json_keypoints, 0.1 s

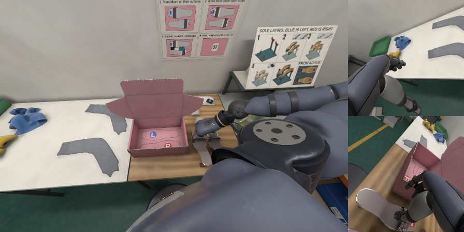R 238 -289 139, -5 3 -100, 53 85 0, 40, tips 15 8 125, 15 83 126, 6 44 72, -10 40 64, -21 39 58. L 403 440 372, 0 0 -100, -100 0 0, 96, tips 15 12 123, 21 -106 124, 4 -106 125, -13 -107 122, -28 -104 102. Base. Head -34 53. Camera 111 -42 655, 50 -34 -80, -56 -83 0
{"right": {"points": [243.6, -292.5, 258.8, 221.8, -314.1, 138.9, 253.4, -263.1, 139.0], "thumb": [15.2, 8.4, 125.4], "index": [15.4, 83.2, 126.3], "middle": [6.2, 43.6, 71.7], "ring": [-9.9, 40.1, 64.0], "little": [-21.4, 39.2, 57.6]}, "left": {"points": [403.5, 439.7, 491.6, 345.4, 439.7, 371.6, 461.4, 439.6, 371.5], "thumb": [15.0, 12.0, 123.1], "index": [21.1, -105.6, 124.2], "middle": [3.9, -106.2, 125.3], "ring": [-12.6, -106.9, 121.5], "little": [-28.1, -104.4, 102.2]}, "base": [0.0, 0.0, 0.000], "head": [-0.599, 0.921]}

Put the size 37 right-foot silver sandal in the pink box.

{"right": {"points": [226.6, -302.6, 219.9, 208.0, -335.0, 99.9, 245.4, -270.8, 99.8], "thumb": [15.2, -0.3, 124.2], "index": [14.9, 94.1, 125.0], "middle": [6.2, 43.6, 74.1], "ring": [-10.2, 40.2, 66.7], "little": [-21.3, 39.2, 60.3]}, "left": {"points": [404.0, 439.7, 491.5, 346.0, 439.8, 371.5, 462.0, 439.7, 371.5]}, "head": [-0.596, 0.921]}
